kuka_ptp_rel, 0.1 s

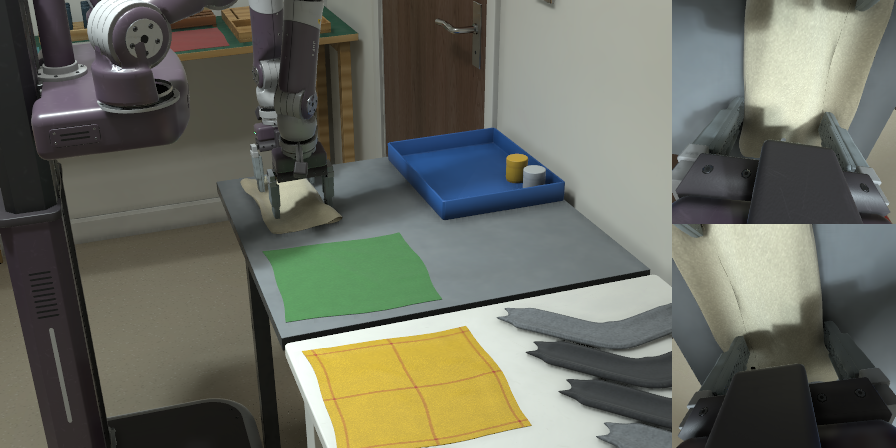R joints -20 66 0 124 -28 -16 -43, 342 -54 17, 3 15 -99, 100 0 3, 92. L joints -17 34 58 88 -65 -8 -8, 337 75 17, 3 -15 -99, -100 0 -3, 92. Torso joints 792. Base. Camera 21 -1671 766, 21 88 -43, 97 -25 -5

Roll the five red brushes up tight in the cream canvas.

R: PTP_REL {A1 -0.02, A2 0.09, A3 0.01, A4 -0.06, A5 0.03, A6 -0.03, A7 -0.01}
R: GRIP(92.4)
L: PTP_REL {A1 -0.10, A2 0.07, A3 0.10, A4 -0.15, A5 0.13, A6 0.00, A7 -0.04}
L: GRIP(92.5)
